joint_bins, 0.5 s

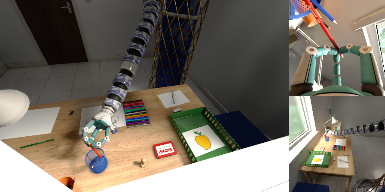R joints -33 23 10 -2 -6 8 -17, 1106 103 206, 96 28 -9, -7 50 86, 4, tips 0 -8 132, 12 7 132, -7 4 132. Torso joints 612. Camera 1209 386 686, -65 -35 -68, -50 86 4

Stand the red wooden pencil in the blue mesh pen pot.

128 127 128 129 128 127 128 0 128 128 128 128 128 128 128 128 128 92
